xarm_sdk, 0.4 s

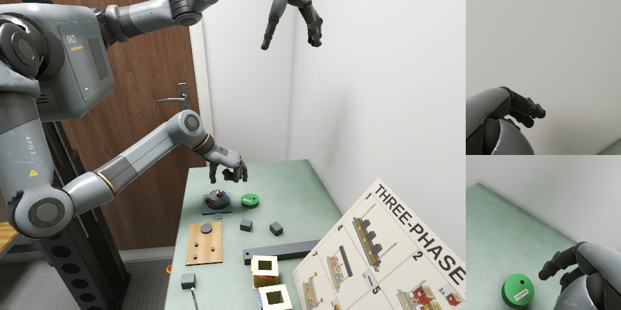R 465 -95 109, -1 8 -100, 99 -15 -2, 54, tips 17 -2 123, 28 94 125, 6 44 75, -13 40 67. L 630 -109 485, 1 -1 -100, -100 0 -1, 96, tips 17 13 122, 29 -106 123, 6 -107 125, -18 -107 121. Camera 450 -728 550, 4 87 -49, 100 -8 -6
right.set_servo_cartesian([465.0, -94.9, 108.5, -178.8, -4.6, 81.3])
right.set_gripper_position(479)
right.move_thumb(17.2, -1.7, 123.3)
right.move_index(27.9, 94.3, 125.0)
right.move_middle(5.6, 43.6, 74.6)
right.move_ring(-13.1, 40.4, 66.5)
left.set_servo_cartesian([630.4, -108.9, 485.2, -179.7, -0.3, -90.0])
left.set_gripper_position(850)
left.move_thumb(16.9, 12.6, 122.0)
left.move_index(29.1, -106.0, 123.5)
left.move_middle(5.6, -106.9, 124.6)
left.move_ring(-18.0, -107.0, 121.0)

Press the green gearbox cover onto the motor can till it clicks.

right.set_servo_cartesian([518.9, -88.5, 87.6, -180.4, -1.3, 97.3])
right.set_gripper_position(415)
right.move_thumb(17.3, 4.9, 123.7)
right.move_index(27.7, 88.4, 125.4)
right.move_middle(5.6, 43.7, 73.9)
right.move_ring(-13.1, 39.9, 65.3)
left.set_servo_cartesian([630.9, -108.9, 485.0, -179.7, -0.3, -90.0])
